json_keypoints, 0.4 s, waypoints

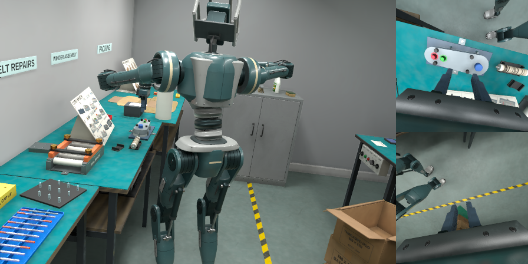R 339 -299 245, 0 0 -100, 87 -50 0, 22. L 463 168 151, 1 0 -100, -89 45 -1, 45. Base. Camera -1367 730 644, 85 -43 -30, -42 -90 12
{"right": {"points": [339.0, -299.2, 365.0, 320.9, -288.8, 245.0, 357.3, -309.7, 245.1]}, "left": {"points": [462.3, 168.9, 270.5, 434.0, 183.0, 150.2, 492.3, 153.8, 150.8]}, "base": [0.0, 0.0, 0.000]}

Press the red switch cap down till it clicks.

{"right": {"points": [339.2, -298.8, 364.6, 321.2, -288.5, 244.5, 357.6, -309.4, 244.6]}, "left": {"points": [433.4, 184.0, 275.5, 404.2, 198.1, 155.5, 462.5, 168.9, 155.6]}, "base": [0.1, -0.1, 0.000]}
